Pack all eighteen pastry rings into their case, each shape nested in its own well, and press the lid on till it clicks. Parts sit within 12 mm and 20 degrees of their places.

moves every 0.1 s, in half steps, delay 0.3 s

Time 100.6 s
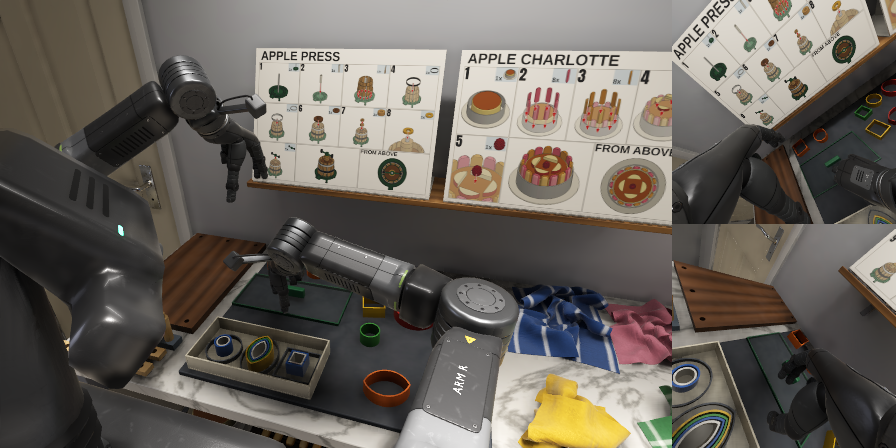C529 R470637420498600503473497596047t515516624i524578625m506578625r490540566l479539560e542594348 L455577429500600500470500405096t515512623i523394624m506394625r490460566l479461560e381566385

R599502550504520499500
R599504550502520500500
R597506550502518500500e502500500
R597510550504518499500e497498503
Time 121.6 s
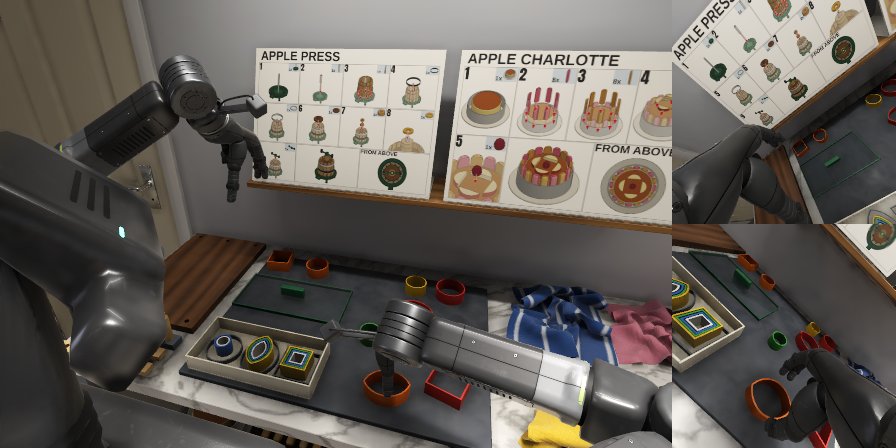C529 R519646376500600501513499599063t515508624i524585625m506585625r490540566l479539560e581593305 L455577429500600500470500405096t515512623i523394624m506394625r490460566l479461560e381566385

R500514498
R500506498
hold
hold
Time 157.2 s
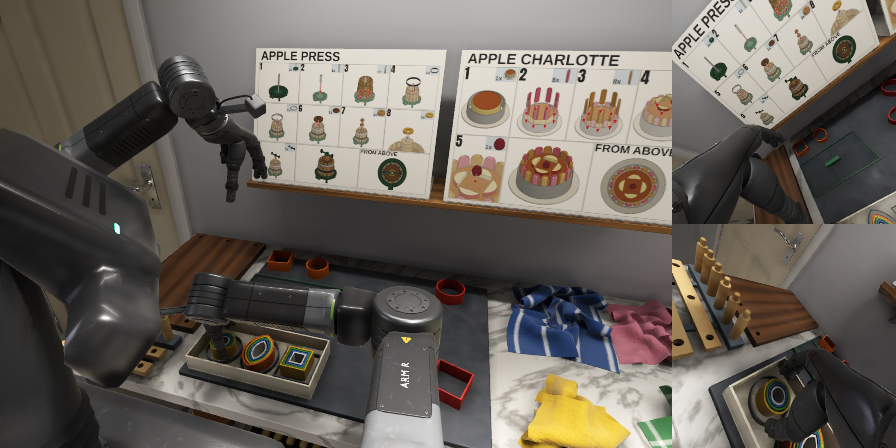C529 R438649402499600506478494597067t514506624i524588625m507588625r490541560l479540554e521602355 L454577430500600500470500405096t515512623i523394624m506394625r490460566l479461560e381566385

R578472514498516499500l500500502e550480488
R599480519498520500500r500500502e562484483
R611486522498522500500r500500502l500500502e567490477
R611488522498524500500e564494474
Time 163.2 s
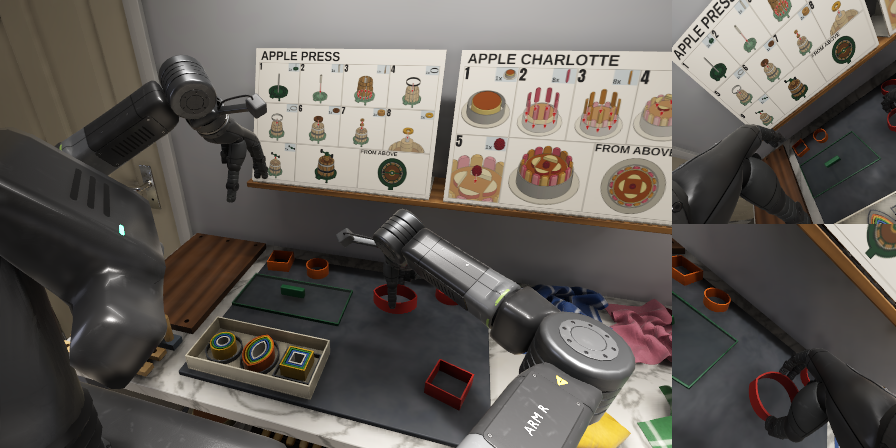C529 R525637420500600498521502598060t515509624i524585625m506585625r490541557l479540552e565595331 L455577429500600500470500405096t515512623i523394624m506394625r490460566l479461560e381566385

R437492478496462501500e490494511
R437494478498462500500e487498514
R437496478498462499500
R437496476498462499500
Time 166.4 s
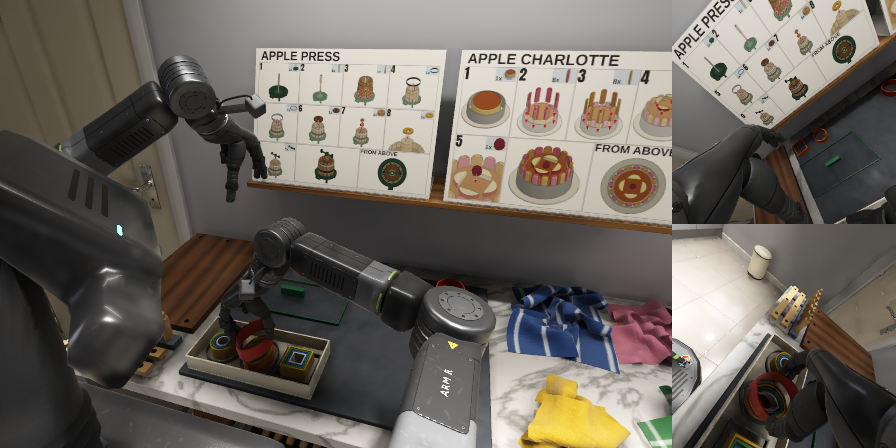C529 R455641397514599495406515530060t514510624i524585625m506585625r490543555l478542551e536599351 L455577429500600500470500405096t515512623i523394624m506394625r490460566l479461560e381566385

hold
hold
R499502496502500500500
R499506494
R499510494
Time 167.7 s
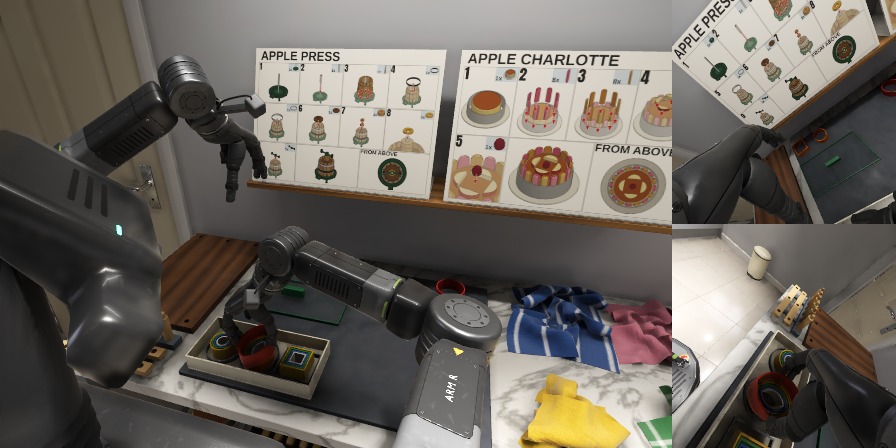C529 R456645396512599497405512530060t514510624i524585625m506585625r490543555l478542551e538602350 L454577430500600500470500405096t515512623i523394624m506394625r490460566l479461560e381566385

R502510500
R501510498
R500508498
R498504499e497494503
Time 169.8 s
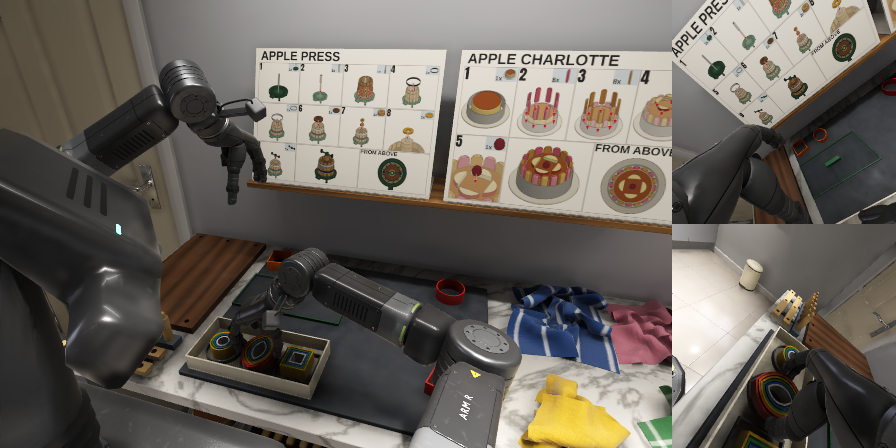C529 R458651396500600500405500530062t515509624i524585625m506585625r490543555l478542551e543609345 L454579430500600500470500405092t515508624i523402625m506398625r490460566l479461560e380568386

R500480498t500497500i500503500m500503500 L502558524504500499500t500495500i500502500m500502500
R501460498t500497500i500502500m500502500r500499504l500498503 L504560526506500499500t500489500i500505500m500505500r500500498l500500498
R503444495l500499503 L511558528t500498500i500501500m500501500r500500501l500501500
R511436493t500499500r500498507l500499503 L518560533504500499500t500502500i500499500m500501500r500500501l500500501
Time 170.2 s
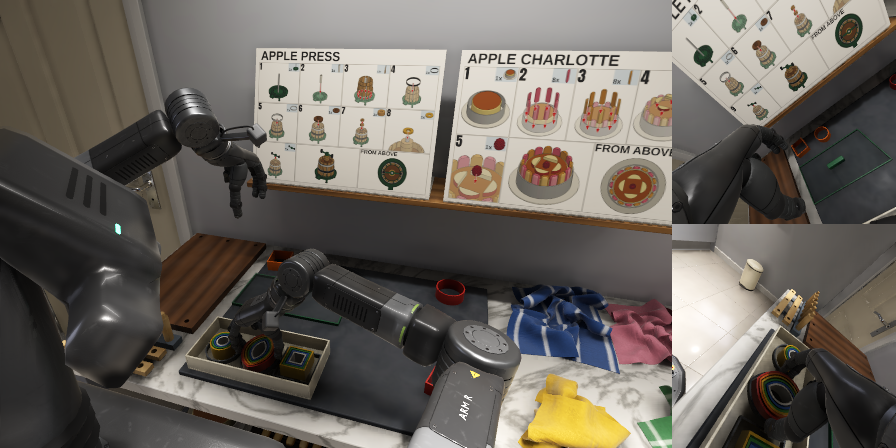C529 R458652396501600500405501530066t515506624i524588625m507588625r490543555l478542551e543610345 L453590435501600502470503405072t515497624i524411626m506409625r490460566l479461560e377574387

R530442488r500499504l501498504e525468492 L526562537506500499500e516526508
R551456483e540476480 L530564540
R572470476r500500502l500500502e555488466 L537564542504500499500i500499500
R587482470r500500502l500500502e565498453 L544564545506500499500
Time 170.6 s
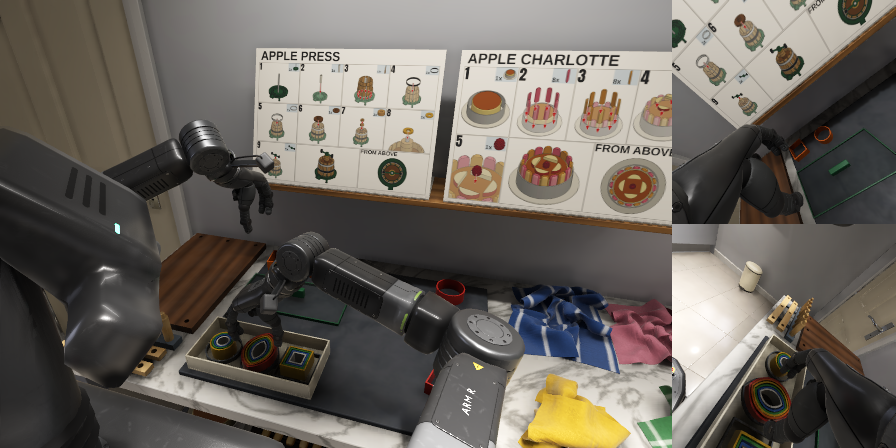C529 R459640395501600500405500530071t515504624i524589625m507590625r490541561l478541554e546603345 L456605443502600506470506405065t515493624i524413626m506412625r490460566l478461560e378583388

R593490469r500500502e567502446 L549566550506500499500
R593494469r500500502l501499502e564504441 L554564553505500497500
R593498469e559506438 L559566556505500497500
R593498469e556502435 L561566555506500499500
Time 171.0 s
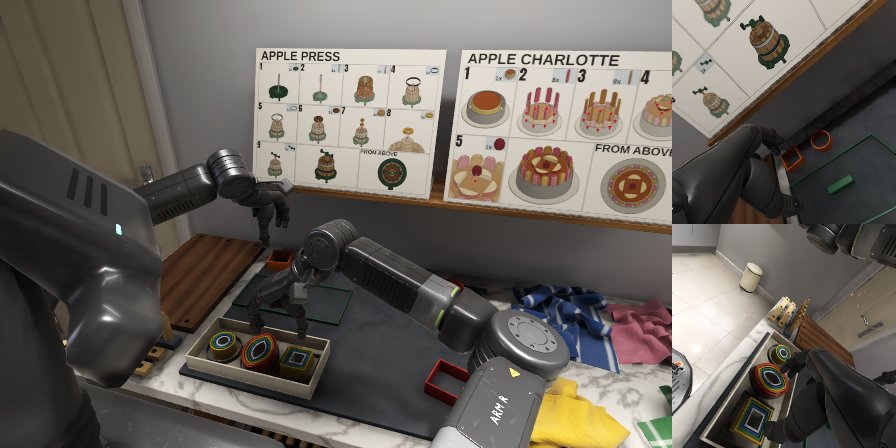C529 R472635391500600501405500530071t515504624i524589625m507590625r490541564l478540557e556601339 L463618452502600508470508405066t515494624i524412626m506412625r490460566l478461560e384587390

R593504469 L556564550506500499500
R593502469 L547556542
R582482474 L532540529
R568462477 L519526518504498499500
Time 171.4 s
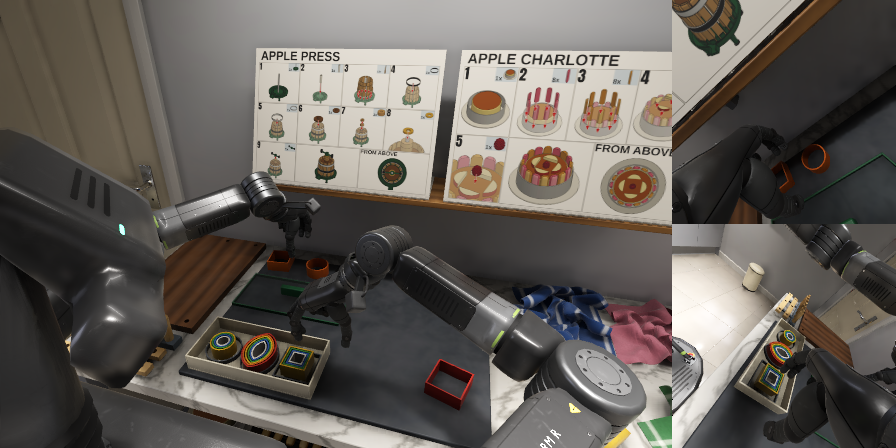C529 R495634384500600501405500530071t515504624i524589625m507590625r490540566l479539559e571602322 L477634465503599511470511405067t515494624i524412626m506412625r490460566l478461560e405595391

R549456482 L506518509
R530464488498500500500 L500514502
R513478495 L498508500
hold
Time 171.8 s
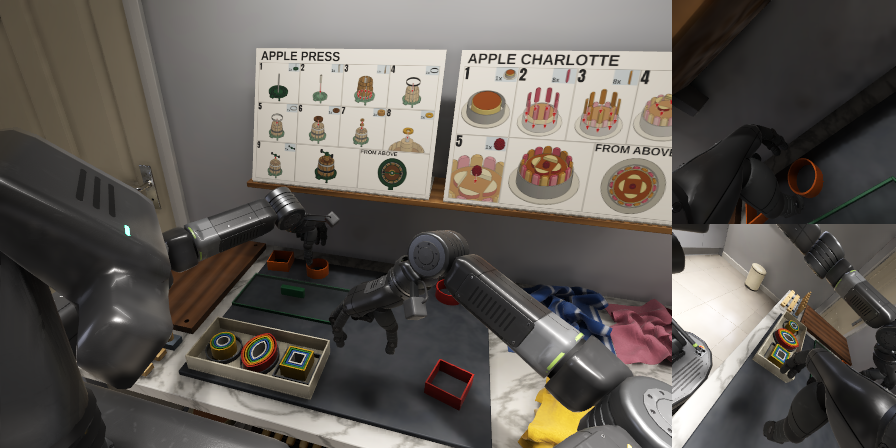C529 R511631379500600501405500530071t515504624i524589625m507590625r490541566l479539559e577601313 L483642471504599512470513405067t515494624i524412626m506412625r490460566l478461560e414598389

hold
R498498499
L497498497
hold
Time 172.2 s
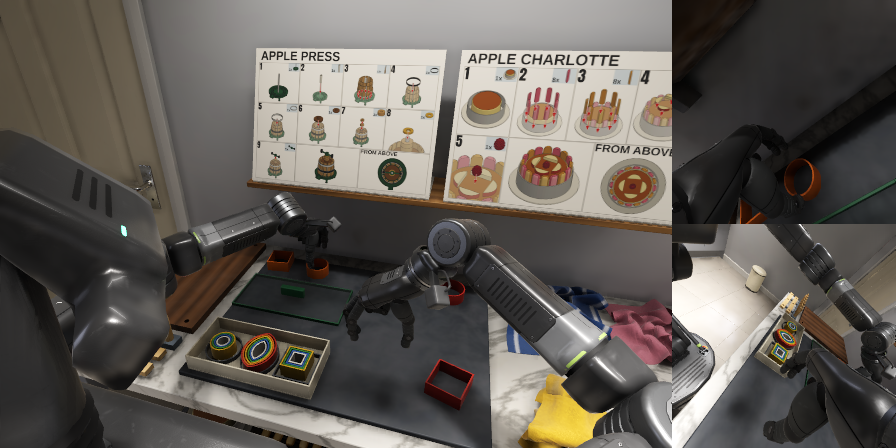C529 R515627378500600500405500530071t515504624i524589625m507590625r490541566l479539559e578599311 L483644472504599513471514405067t515494624i524412626m506412625r490460566l478461560e415600389

hold
hold
R496498499
R494498499
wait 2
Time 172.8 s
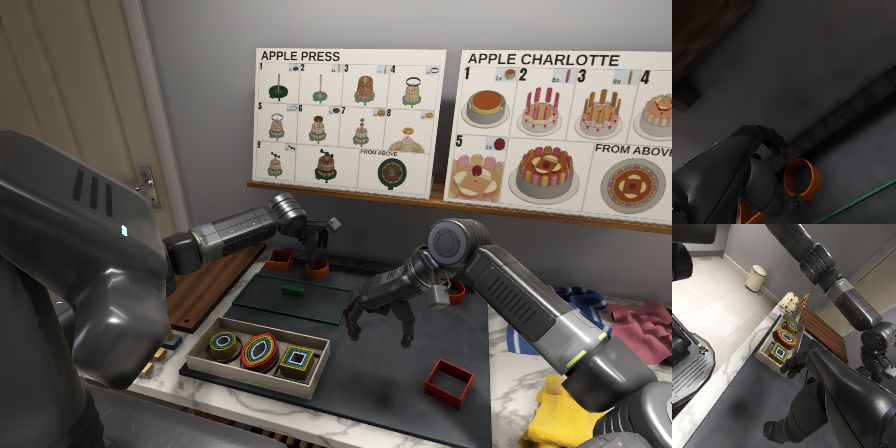C529 R515627378500600500405500530071t515504624i524589625m507590625r490541566l479539559e578599311 L483645471504599513471514405067t515494624i524412626m506412625r490460566l478461560e415600389

hold
L498510499
L498522499
L498532499
L498532499
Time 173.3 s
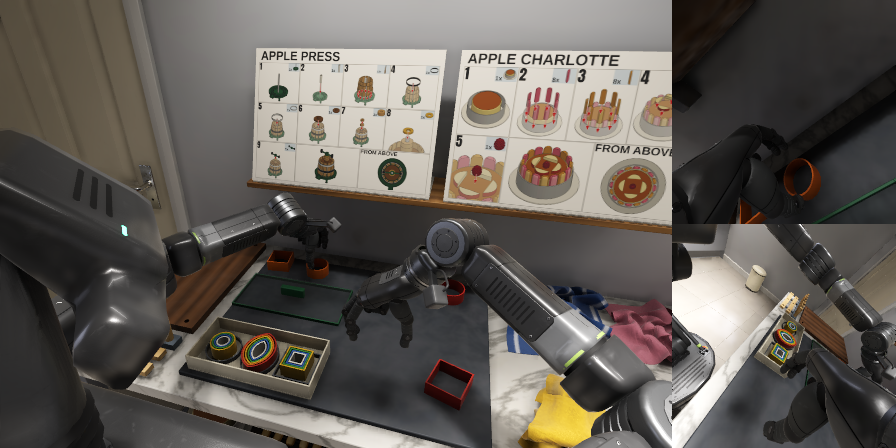C529 R515627378500600500405500530071t515504624i524589625m507590625r490541566l479539559e578599311 L483645472504599513471514405067t515494624i524412626m506412625r490460566l478461560e415600389

L497524497
L497510497
L498500499
hold
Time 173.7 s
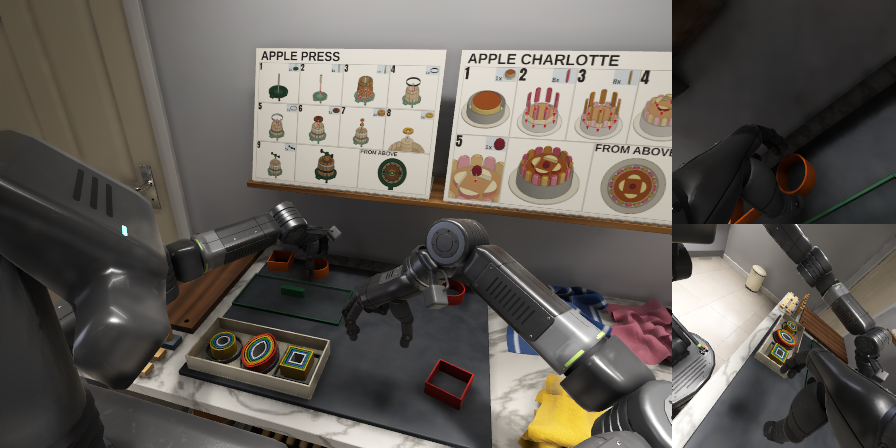C529 R515627378500600500405500530071t515504624i524589625m507590625r490541566l479539559e578599311 L483652472504599513471514405067t515494624i524412626m506412625r490460566l478461560e415604388

hold
hold
hold
hold
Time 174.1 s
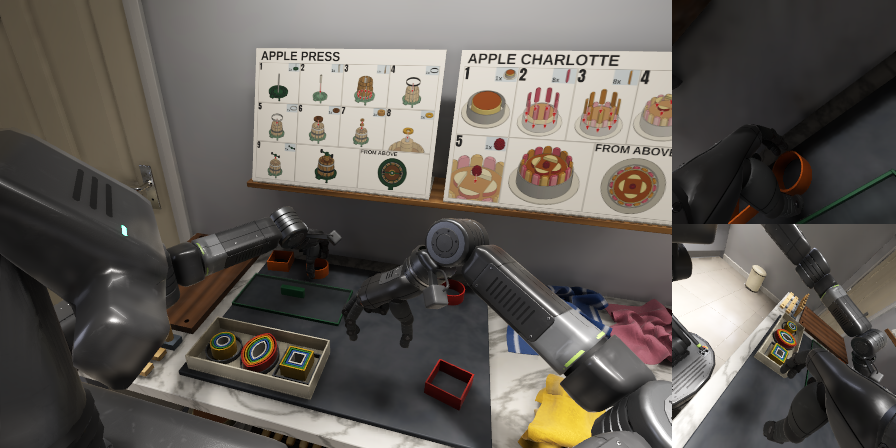C529 R515627378500600500405500530071t515504624i524589625m507590625r490541566l479539559e578599311 L484653471504599513471514405067t515494624i524412626m506412625r490460566l478461560e416604388

L496496499
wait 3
Lt500495500i500504500m500505500
hold
L497500497t500495500i500504500m501505500
Lt500495500i500505500m501505500
L498502499m500505500
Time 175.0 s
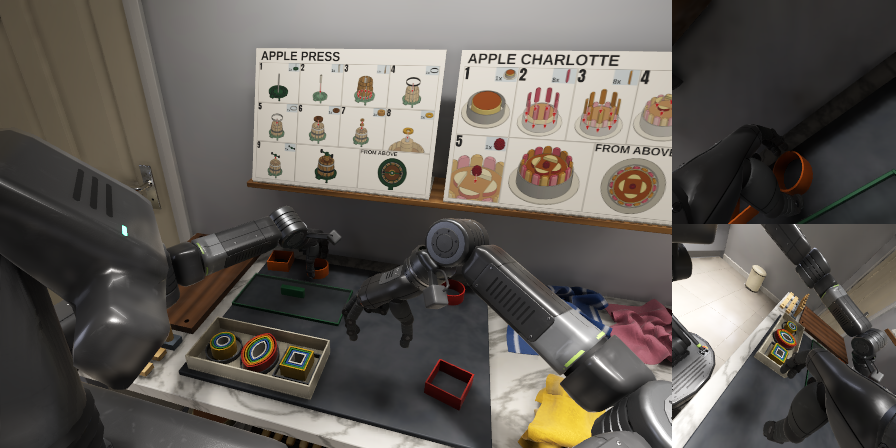C529 R515627378500600500405500530071t515504624i524589625m507590625r490541566l479539559e578599311 L483652472504599513471514405060t515491624i524415626m506416625r490460566l478461560e416604388

Lt500501500i500505500m499500500
Lt500496500i500501500m500501500r500500499l501500499
L497496497t500488499i499503500m500505499r500500497l501500497
L498482499t501481498i499506499m500508498
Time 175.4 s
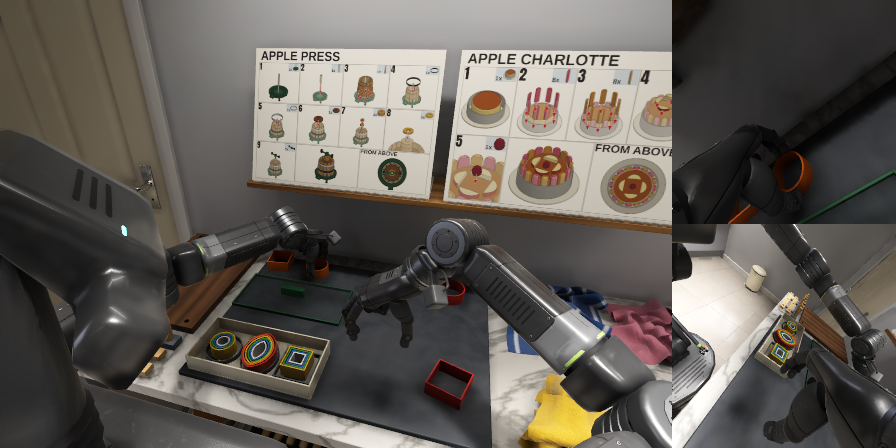C529 R515627378500600500405500530071t515504624i524589625m507590625r490541566l479539559e578599311 L483653472504599513471514405055t515489624i524419626m506419625r490460566l478461560e415604388

L496464499i499508499m500509498r500500497l501500497
L495448495t501482498i499510499m500510498r500500497l501500497
L493440489e483468506
L481446474498496499500i499509499r500500497l500500498
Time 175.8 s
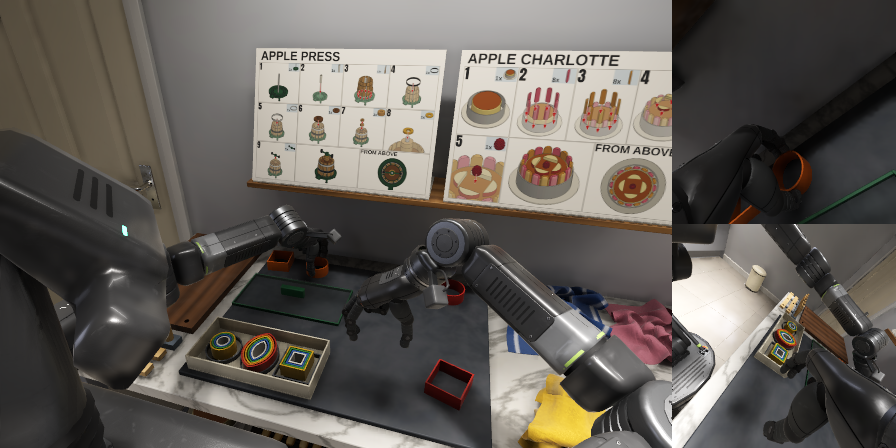C529 R515627378500600500405500530071t515504624i524589625m507590625r490541566l479539559e578599311 L483650472504599513471514405053t515487624i524419625m506419625r490460563l479461557e415602389

L466458455496490499500l500500498
L453472435496486499500r500499497l500500498
L446480421494482499500
L440488414492482500500r500499498l500499498e421494499
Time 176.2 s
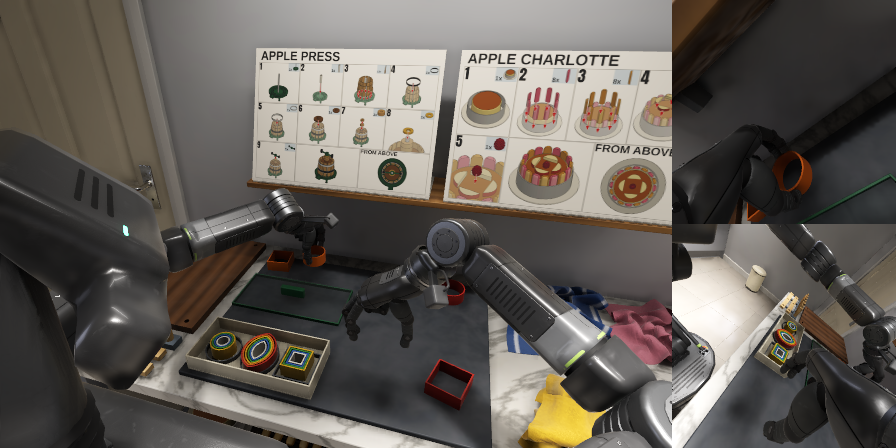C529 R515627378500600500405500530071t515504624i524589625m507590625r490541566l479539559e578599311 L481640468504599513473513405053t515487625i524420625m506420625r490460560l479461554e410598390

L440492414492482500500e427492495
L440494414492480500500
L442496413492480500500r500499499l500499499
L442498413492482500500
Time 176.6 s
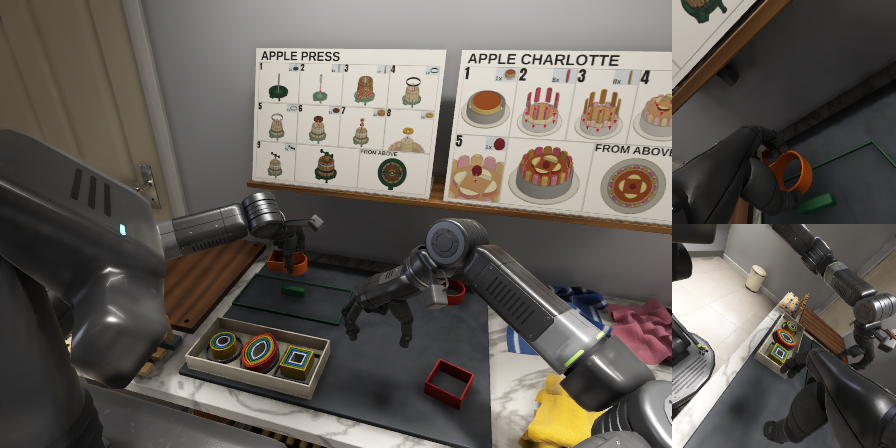C529 R515627378500600500405500530071t515504624i524589625m507590625r490541566l479539559e578599311 L468636449503600509487510401053t515487625i524420625m506420625r490459557l479460552e389596391

L440500414492482500500
L439504412491480498500r499499499l500499500e445500485
L442506413491480498500
L442508415492482500500
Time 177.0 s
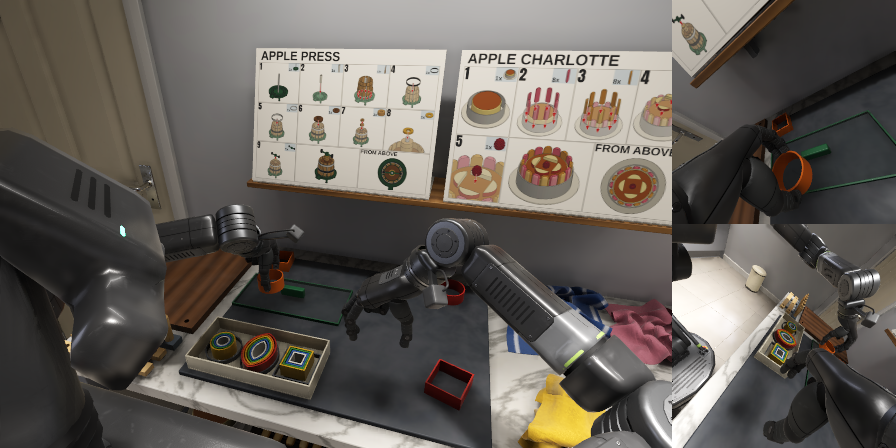C529 R515627378500600500405500530071t515504624i524589625m507590625r490541566l479539559e578600311 L456636431503600505501505400053t515487625i524420625m506420625r490458556l478459551e376597388

L443510417492482500500
L449510426493484498500
L460510440496486499500
L473512459496492499500
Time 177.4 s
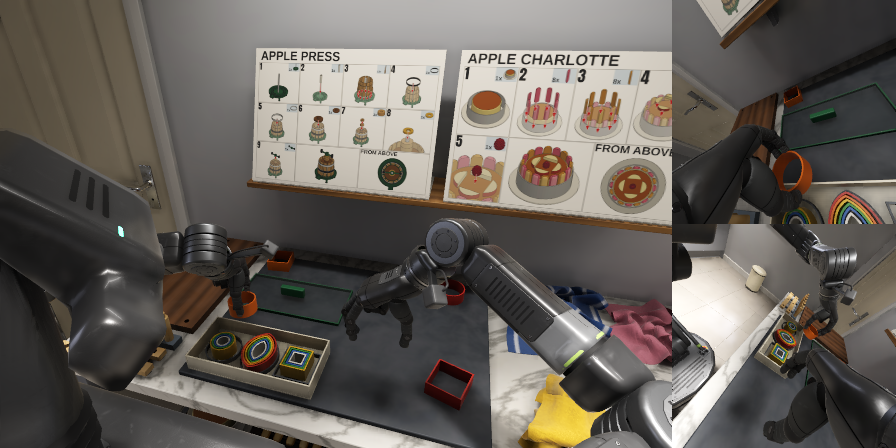C529 R515627378500600500405500530071t515504624i524589625m507590625r490541566l479539559e578600311 L443638413504600501515500401053t515487625i524420625m506420625r490457556l478458551e366598384

L484514477496496501500e488502495
L493512489498498500500e495500497
L499508496e500502500
L500504498
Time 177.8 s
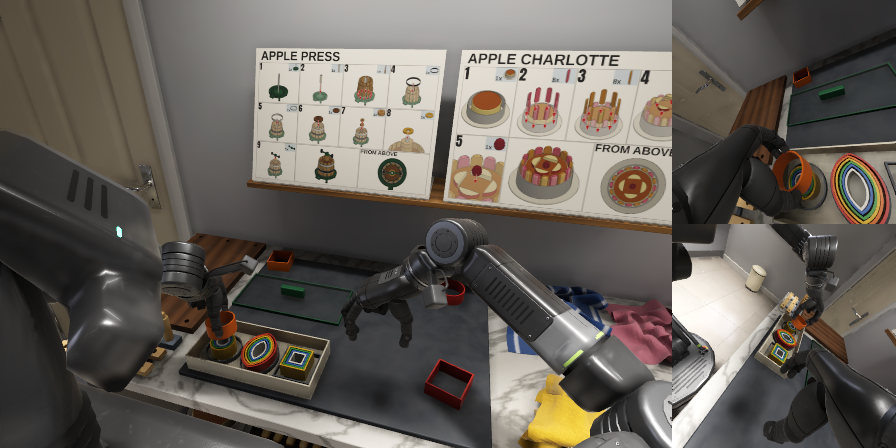C529 R514627378500600500405500530071t515504624i524589625m507590625r490541566l479539559e578600311 L437641404505600499521498402053t515487625i524420625m506420625r490457556l478458551e361600382

hold
L500498498
hold
hold
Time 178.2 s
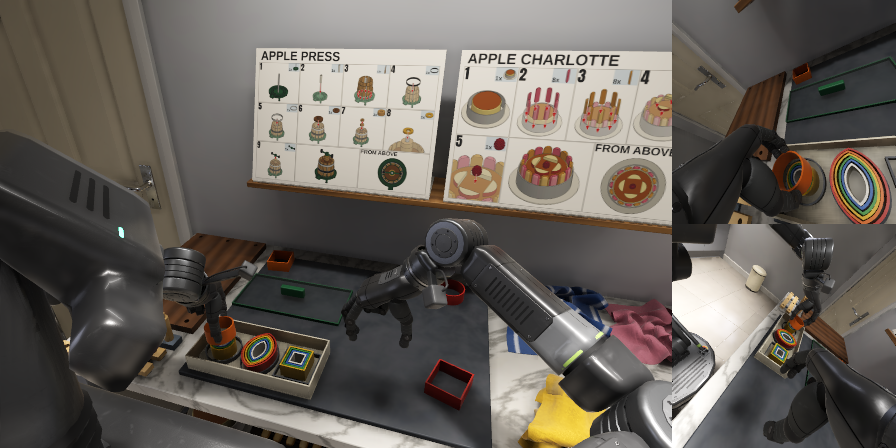C529 R515627378500600500405500530071t515504624i524589625m507590625r490541566l479539559e578600311 L437642404505600499522498402053t515487625i524420625m506420625r490457556l478458551e361600382

hold
hold
L500500498
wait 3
L500500500
L498504500498500499500
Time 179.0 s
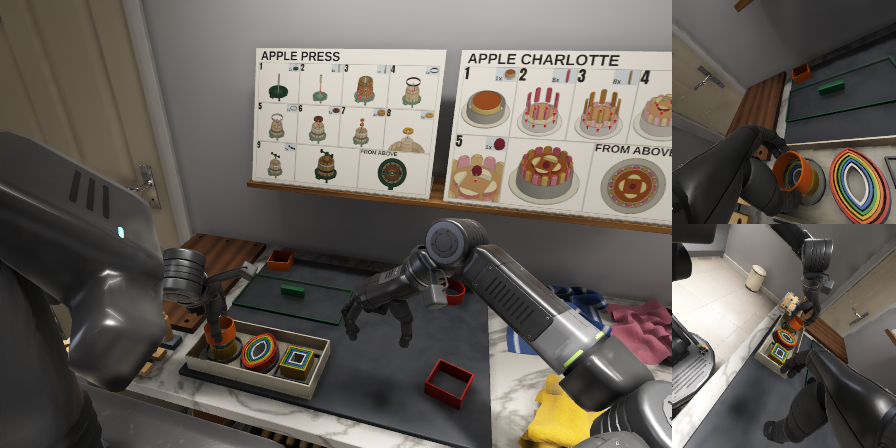C529 R515627378500600500405500530071t515504624i524589625m507590625r490541566l479539559e578600311 L437642404505600499522498402053t515487625i524420625m506420625r490457556l478458551e361600382

L496508501
L498508500498500500500
L499506496t502481497i500508499
L502504493
L504504491504500501500
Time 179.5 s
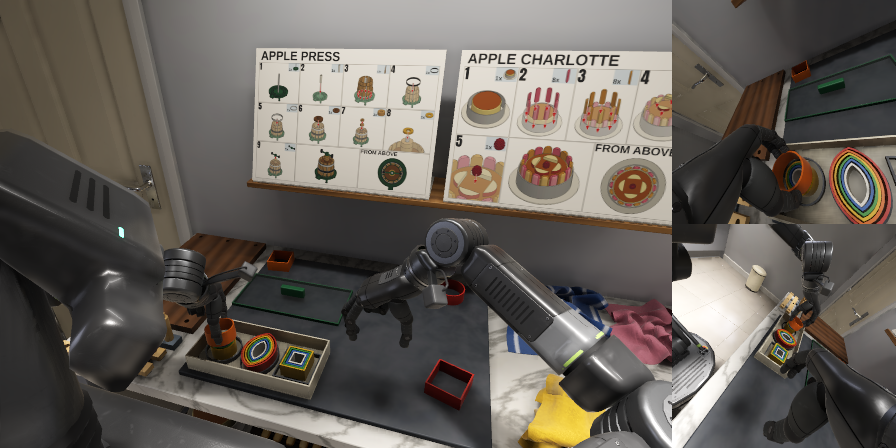C529 R515627378500600500405500530071t515504624i524589625m507590625r490541566l479539559e578600311 L437644404505600497522496402053t515487625i524420625m506420625r490457556l478458551e361601382

L504504491512500505500
L504506491516500508500
L504508491519500510500
L501510494519500510500
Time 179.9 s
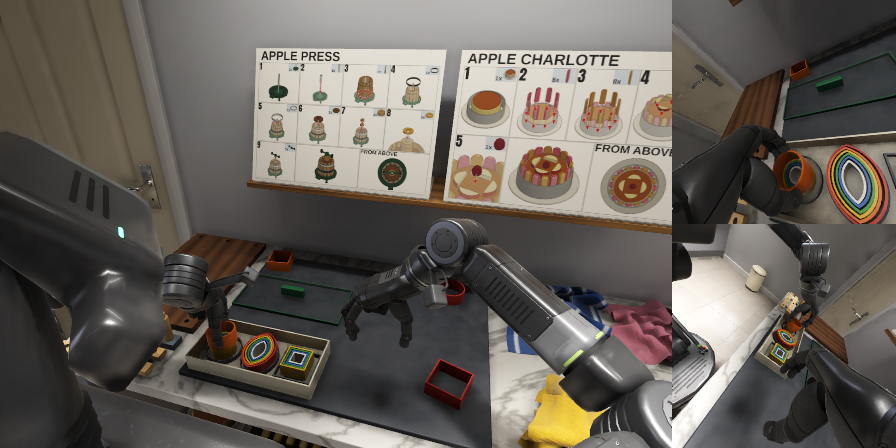C529 R515627378500600500405500530071t515504624i524589625m507590625r490541566l479539559e578600311 L437645403503600501522500402052t516487624i524420625m506420625r490457556l478458551e362602382

L501510496
L500510498
L498510499
L498510499
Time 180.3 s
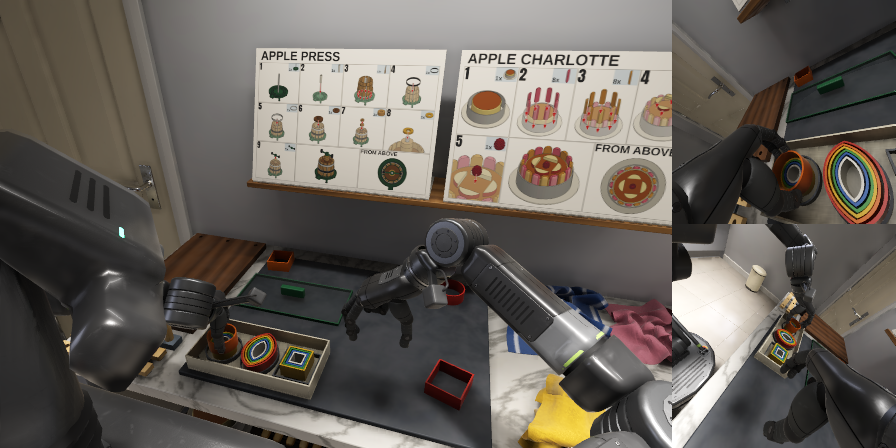C529 R515627378500600500405500530071t515504624i524589625m507590625r490541566l479539559e578600311 L438648403498599512521512403052t516487624i524420625m506420625r490457556l478458551e366604384

L500510498
L500510498
L500508498
L500506498
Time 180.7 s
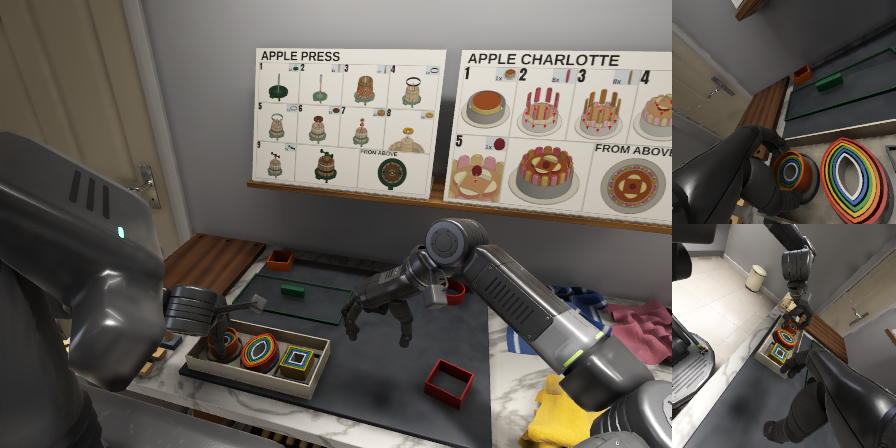C529 R515627378500600500405500530071t515504624i524589625m507590625r490541566l479539559e578600311 L438650403497599512521512403052t516487624i524420625m506420625r490457556l478458551e366605384

hold
hold
Lt501484498m500508499
L498500499t500493500i499503500m500504500
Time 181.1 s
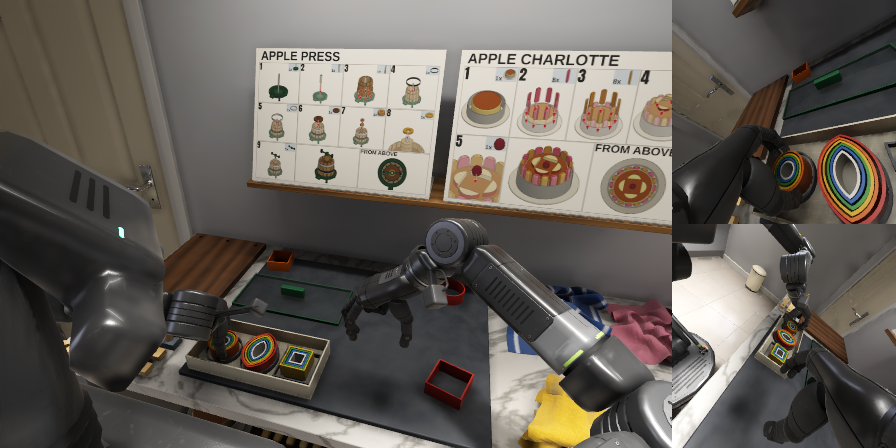C529 R515627378500600500405500530071t515504624i524589625m507590625r490541566l479539559e578600311 L438652403498599512521512403052t516487624i524420625m506420625r490457556l478458551e366606383

L498502499t500501500i500499500m500500499
Lt500501500m500499500
Lt500502500i500499500m500498500
L499498496t500503500i500498500m500498500
L499486496t500505500i500496500m500497500e503488503
L500468498t500507500i500494500m500495500r500500503l501502503e501480504
L500452502t499504500i499496500m500496500r500501504l500501503e503466505
L502444508i499499500m500498500r500502507l501502505e502450508
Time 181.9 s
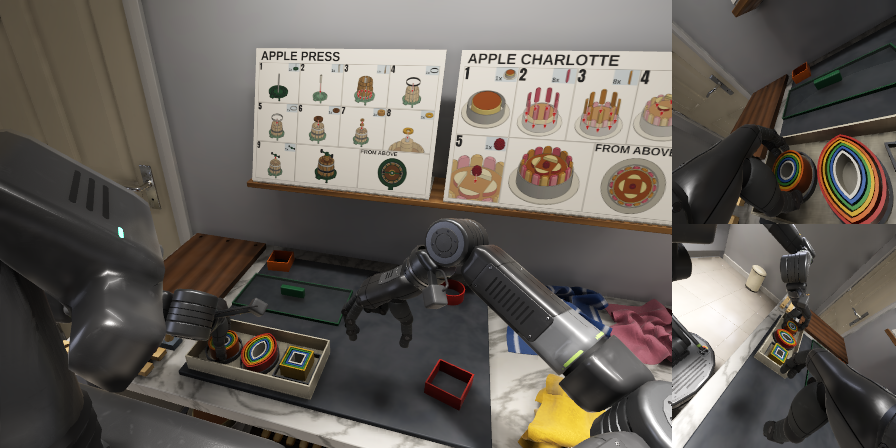C529 R515627378500600500405500530071t515504624i524589625m507590625r490541566l479539559e578600311 L438652402498599512521512403058t516490624i524416625m506416625r490457556l478458551e366605383

L505448528500504500500r500501504l500501503e501452504
L512460550500508500500r500499503e496468501
L518474572500510500500r500500502l500500502e500482502
L520482588502512500500r500500502e505488503
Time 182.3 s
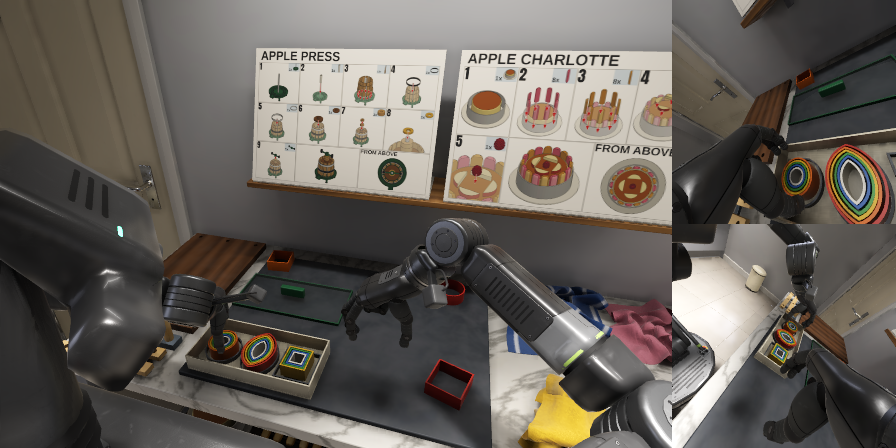C529 R515627378500600500405500530071t515504624i524589625m507590625r490541566l479539559e578600311 L438642404498599512521512403068t515495624i524412625m506412625r490459562l478460555e366597385

L523486593502514500500
L523488595502514500500r500500501l501500502
L524492597502514500500r500501501
L524494597504514499500
